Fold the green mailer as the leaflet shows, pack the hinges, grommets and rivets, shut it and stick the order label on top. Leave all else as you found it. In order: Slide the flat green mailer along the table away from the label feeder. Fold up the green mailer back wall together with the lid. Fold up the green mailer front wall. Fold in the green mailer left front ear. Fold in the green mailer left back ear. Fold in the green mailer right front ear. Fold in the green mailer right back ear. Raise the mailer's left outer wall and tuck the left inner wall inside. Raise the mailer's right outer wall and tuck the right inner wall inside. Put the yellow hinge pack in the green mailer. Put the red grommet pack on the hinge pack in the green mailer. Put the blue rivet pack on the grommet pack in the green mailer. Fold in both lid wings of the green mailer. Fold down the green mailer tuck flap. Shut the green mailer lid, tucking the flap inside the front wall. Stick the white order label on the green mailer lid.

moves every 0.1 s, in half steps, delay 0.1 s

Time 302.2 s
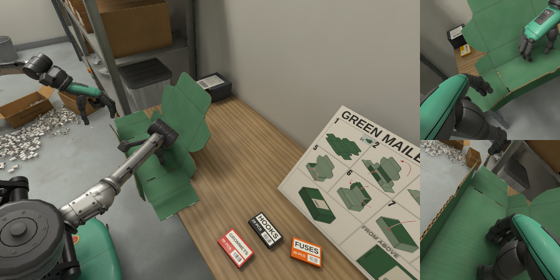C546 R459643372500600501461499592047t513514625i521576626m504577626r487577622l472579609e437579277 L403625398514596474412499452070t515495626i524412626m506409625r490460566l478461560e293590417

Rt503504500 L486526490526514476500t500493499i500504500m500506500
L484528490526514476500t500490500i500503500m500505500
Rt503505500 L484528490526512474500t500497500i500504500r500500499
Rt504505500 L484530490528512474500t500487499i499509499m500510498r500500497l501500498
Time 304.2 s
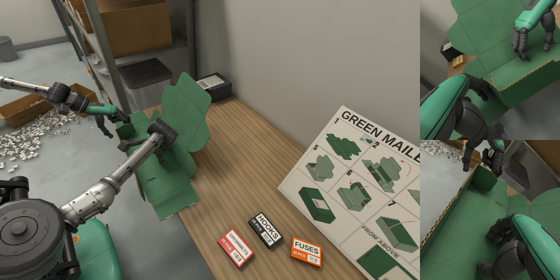C546 R459643373500600501461499592043t516518624i521577625m504576625r487577622l472579609e437579277 L416641398524596483410514458049t515485624i523422626m506420625r490460566l479461559e298592417

Rt499501500 L530480470506486532500
L526484468508486528500i501498499
L520486464508490522500
Rt499500500i501501500 L516490460506496518500
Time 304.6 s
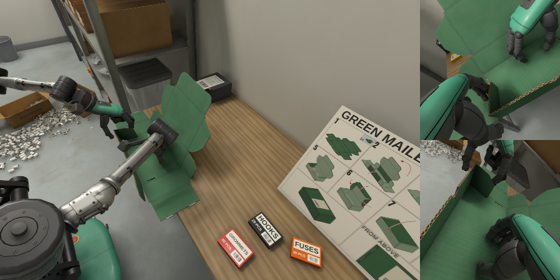C546 R459643373500600501461499592043t516519624i521577626m504576625r487577622l472579609e437579277 L421636391503599488414496448050t515485624i524420625m506420625r490460566l479461559e318597413

L512494470504498512500i501499500
Rm500500501 L506498484502500504500
Rt498499501
Ri501500501 Li500501500
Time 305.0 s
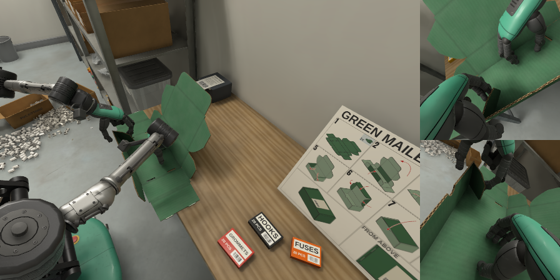C546 R459643373500600501461499592043t516519624i521577625m504576625r487577622l472579609e437579277 L422635386498600490415493448051t515485624i524419625m506420625r490460566l479461559e323598412

Li500501500
Li500502501
Rt497498500 Lt500497500i500500501m500503500
Rm499501501 L506504500502500502500t500495500i499500500m500504500
Rt497497500 L506506498m500504501
Ri501500500 L508506496504500500500t500496500m500504501
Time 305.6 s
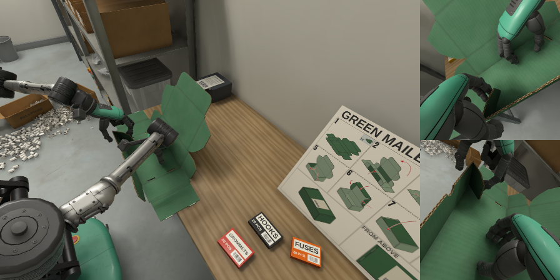C546 R459643373500600501462499592042t516519625i521577626m504576625r487577622l472579609e437579277 L422635386498600491415493448047t515483624i524419626m506423625r490460566l479461559e323598411

Rt497497500 L506506496t500497500m500505500
Ri501499500 L506506496504500500500t500497500m500506499
Rt496496500 L506506496504500500500t499497500m500506499
L508504496504502500500t499497500m500505500
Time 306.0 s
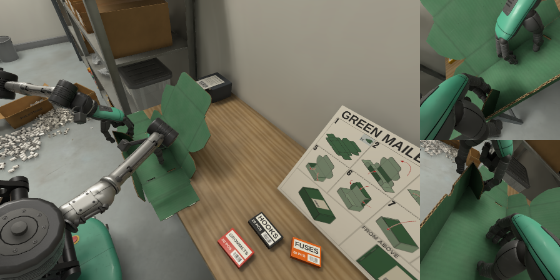C546 R459643373500600501462499592043t516519624i521577625m504575625r487577622l472579609e437579277 L422636385498600494415495447039t516479624i523419625m506429625r490460566l479461559e325599410

Rt496496500m500502501 L508504496504502500500t500497500m500504500
L508506496504500500500t500497500m500504500
L506506496504500500500t500497500m500502500
Rt497496500i500499500m499503501 L506506496504500500500t500497500m500499500
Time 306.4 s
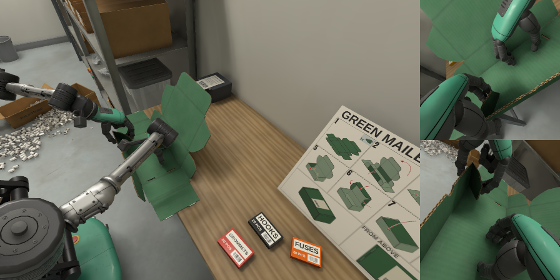C546 R459643373500600501462499592044t515517624i521577625m504575625r487577622l472579609e437579277 L423637384499600497415497448033t515475624i523419625m506435625r490460566l479461559e326599410

L506504496t500496500
hold
Lt500496500
Rm500503501
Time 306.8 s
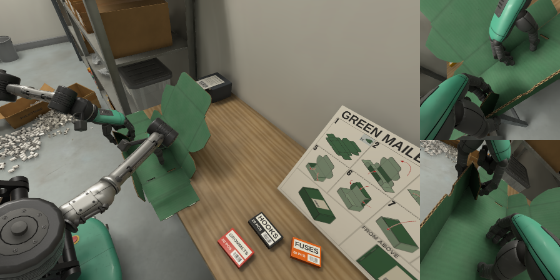C546 R458643373500600501462499592044t514517624i521577625m504576625r487577622l472579609e437579277 L424637384499600499415498448030t515471624i523419625m506433625r490460566l479461559e326599409

Lt500496499i500503500m500502500
Rm500504501 Lt501489497i500507500m500506498r500500497l500500498
Ri500498500 Lt501487496i500507500m500507498l501500497
Rt498496501 Lt501488496i500506499m500507497r500500497
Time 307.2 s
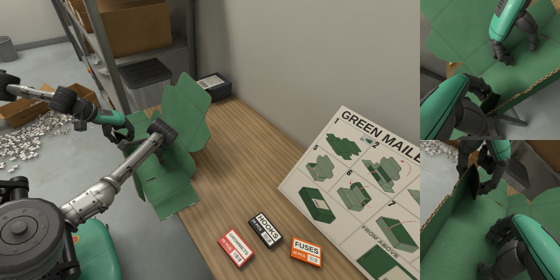C546 R459643373500600501462499592044t514518624i521577625m504576625r487577622l472579609e437579277 L424637384499600499415498448023t515467624i523424625m506435625r490460564l478461558e326599409

Lt501491497i500504499m500506498r500500497l501499497
Rm500504502 Lt501493498m500506498r500500497
Li500502500r500500497l500500498
Rt499495500i501497501 Li500502500m499504499r500500497l500500498
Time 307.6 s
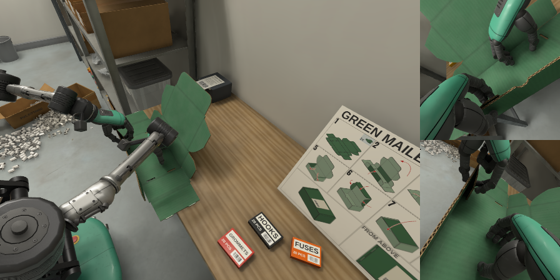C546 R459643373500600500462500592044t514518625i521577625m504576625r487577622l472579609e437579277 L424637384499600499415498448012t515461622i523429624m506440623r490460561l479460555e326599409

Lt501494498i500502500l500500498
Lt501493498i500502500m500503500r500499497l500499498
Ri500497500 Ll500499498
Rt499498500 Li500501500m500504499
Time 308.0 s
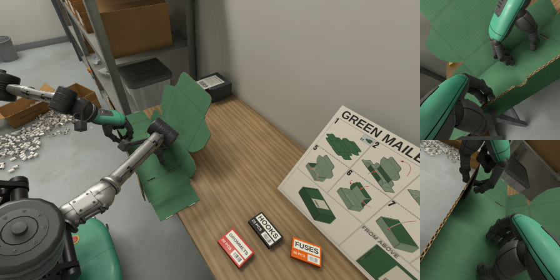C546 R459643373500600501462499592046t514516624i521577626m504576625r487577622l472579609e437579277 L424637384499600499415498448009t515460622i523431624m506441623r490459558l479460552e326599409

Rt500498500 Lt501493498i500501500m500505498r499499499l500499499
Rt500499500i500496500m500505501 L504502502502500500500t501495499m500503499
L506500502502500498500t500499500m500501500r500500501
L506500502504500496500t500501500i500499500m500499500r501501501l500501501
L508500504504500494500t500501499i500497500m500498500
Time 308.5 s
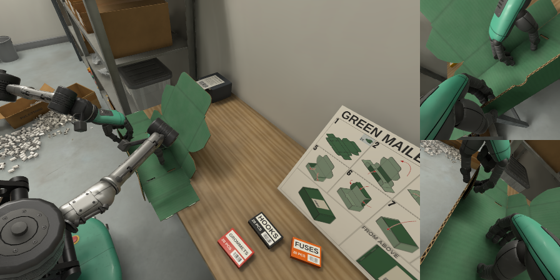C546 R459643373500600501462499592046t514516624i521577626m504576625r487577622l472579609e437579277 L424637384500600500415499448009t515461623i523432624m507441624r490459557l478458551e326599409

Rt501500500 L508498504504500494500t500501499i500496500m500497500
L508498504504500492500t500501499i500496500m500497500
L506498502504500492500i500499500
Rt501501501i499495500m499504502 L504496502506500490500i500502500
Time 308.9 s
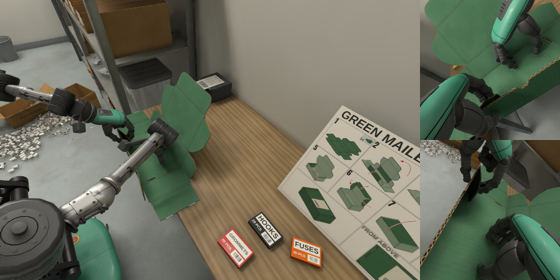C546 R459643373500600501462499592046t514516624i521577626m504576625r487577622l472579609e437579277 L425637385505600503415505448018t515466623i523428624m507437624r491459557l478459552e325600409

L504494502510500486500t501497499i500503500m500500499
L502490500512500480500t501496499i500503500
Rt502501500 L498486498514500476500i500503500e476500506
L496482498518502472500t500495499
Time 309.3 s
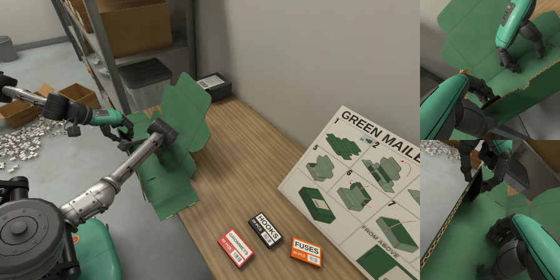C546 R459643373500600501461499592046t514516625i521577626m504577625r487577622l472579609e437579277 L425635385515598509416518449019t515467623i523430624m507437624r491459557l478459552e322600409

Rt502502500 L498476500518504472500t500495499
L504458506510516482500
Ri500494499 L510448520502528496500t500495499i500501500m500501501
Rm500504501 L513460548498534506500i500502500m500501501
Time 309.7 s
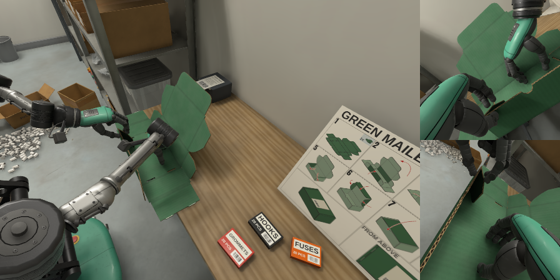C546 R459643373500600501461499592046t514516625i521577626m504577626r487577622l472579609e437579277 L425629385533592518419538456015t515464623i523432624m507436624r491459557l478459552e316599412

Rt503502500 L513484570498536508500t500506501m500497501r500500502l501500502
Rt503502500 L513498584498538508500t500511502i500500501r499500504l501501504
Ri500499500 L513504590496538508500t500511502i500499501m500496500r499501504l500501503
L513504594496538508500t500508501r499500505
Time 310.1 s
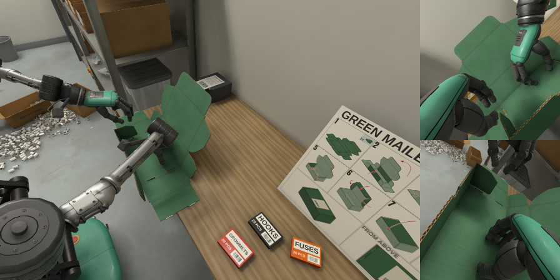C546 R459643373501600500461500592043t514517625i521573625m504577625r487577622l472579609e437579277 L427623399533594508408534482020t515468623i523433625m507434625r490460560l479460555e309583424

Ri500501500 L513506594498536508500t500504501i500499500r500500504l500500502
Rt503502500m500502502 L513504588498534506500m500499501
Ri500502500 L511504582498530504500r500500502
L511502570498524504500t500501500l500500502
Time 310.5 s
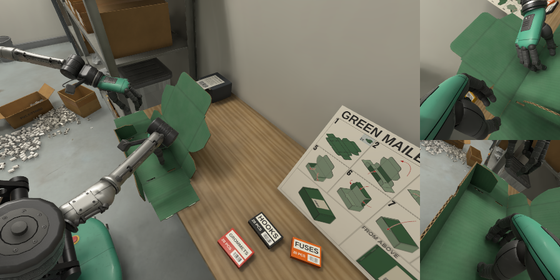C546 R459643372501600500461500592043t515517624i521573625m504578625r487577622l472579609e437579277 L430624417529596499405529506027t515474624i523432625m507432625r490460565l478460557e310571430

Ri500503501m499501502 L509504554498520504500r500500501
L508504530498514502500
Rt503502500i500504501 Ll501500501
hold
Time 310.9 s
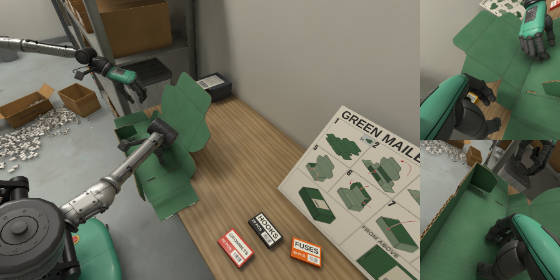C546 R459643372501600500461500592043t515517624i521573625m504578625r487577622l472579609e437579277 L431624426528596495406528517028t515475624i523432625m507432626r490460566l478461559e313570430

Ri500505501
Rm499500502
Ri500506501
hold
Ri500507501m499499502 L502504502
Ri500508501
hold
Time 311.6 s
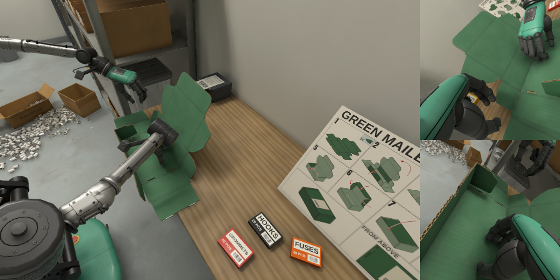C546 R459643372500600501461499592043t515517624i521574625m504578625r487577622l472579609e437579277 L431624426527596495406528518028t515475624i523432625m507432626r490460566l479461559e313570430

Ri500508501m499499502
Ri500509501
Rm499498502 L508506506500502496500t500495500i500504500m500506500
L514514510496504486500
Rt501502500i501509500 L522522516494504476500t500495500i500504500m500506500
L530530522492504470500t500496500i500504500m500506500
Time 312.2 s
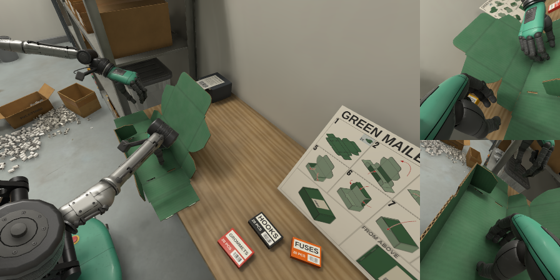C546 R459643372500600501461499592044t516518624i521575626m504577626r487577622l472579609e437579277 L432625427532595493407532519021t515472624i523435625m507436626r490460566l479461559e313572429

L534534526492506466500t500496500i500504500m500506500
Rt500502500 L534536526492506464500t500496500i500505500m500506499
Ri500499500 L532536526492506464500t500496500i500505500m500506499
Ri500498500m500499501 L534536526492506464500t500496500i500505500m500506500
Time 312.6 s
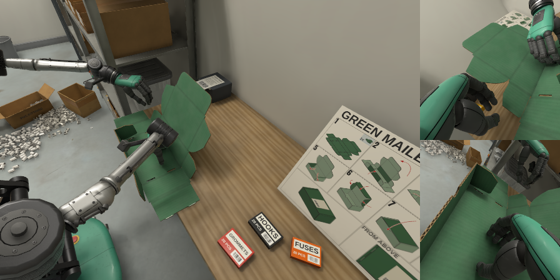C546 R459643373500600501461499592048t516517625i521583626m504576625r487577622l472579609e437579277 L439631431553584486419555519010t515467624i523440625m507443626r490460566l479461559e316587422

Ri500497500 L534536518494506466500t500496500i500505500
Ri500496500 L534534502496504472500t500495500i500505500m500503500
Ri499495500 L530528484496502480500t500495500i500505500
Rt499503500i499494500 L520520466t500495500i500504500
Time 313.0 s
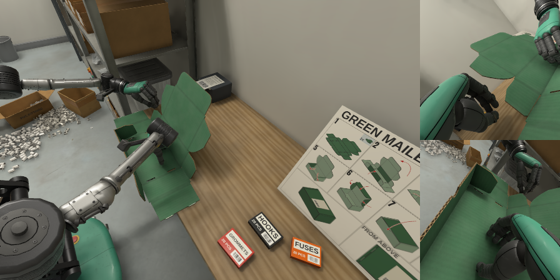C546 R459643373500600501461499592048t516516625i522582626m504576625r487577622l472579609e437579277 L446637434571567479435574518000t515462624i523446626m507449625r490460566l479461559e330598410

Rt499504499i499492499 L504510460t500496499i500503499m499502499
Ri499491499m500500501 L482494466502500504500t501486495i498507497m499507497r500500498l500500499
L472486466504500512500t502483493i498508497m499508496r500500497l500500497
Rt498504500i500494500 L474480460506500520500t501491497i499504499m500504498r500500497l501500497
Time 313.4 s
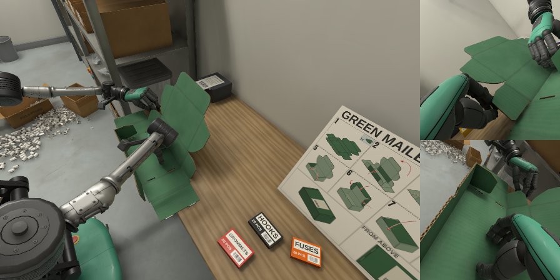C546 R459643373500600501461499592045t516516624i521577625m504576625r487577622l472579609e437579277 L445637426572566479437575518000t515458624i523450625m506450625r490460565l479461559e323601408

L486480454508500526500t500498499i500501499m500501499r500500497
Rt498504500i500494500m501501502 L497482448508498528500i500501499r500500497l500500498
L502486454506494526500t500497499
L504494466504492522500r500499498l500499499
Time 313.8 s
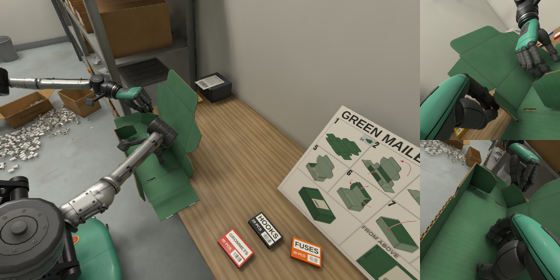C546 R459643373500600501461499592045t516517624i521577625m504576625r487577622l472579609e437579277 L441634417561577483426563521000t515459624i524450625m506450625r490460562l479460556e316596415

Ri500494500 L506498476502492518500
L508500478502492516500e520438538
Ri500494500 L508500480502492514500e524436534
Rm500502502 L508500482502492514500e524450522
